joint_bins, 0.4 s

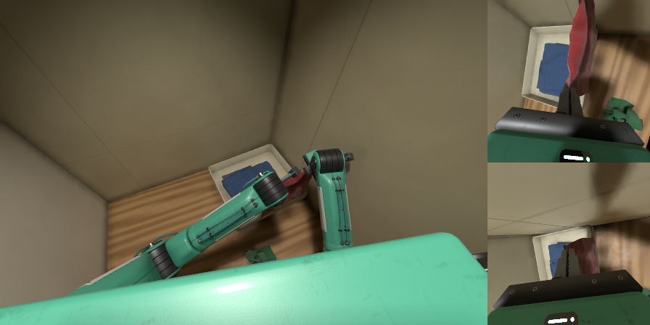R joints 3 6 5 123 -3 -97 70, 520 -344 306, 47 -18 -86, -87 -29 -41, 2. L joints 27 -4 -64 105 1 -98 -9, 454 -156 305, 46 -18 -87, -87 -28 -41, 2. Torso joints 921. Base. Head -9 52. Camera 129 -12 905, 61 -9 -79, -15 -99 0

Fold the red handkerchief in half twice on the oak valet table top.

128 128 128 128 128 128 128 13 128 128 128 128 128 128 128 9 128 121 112 162 128 128
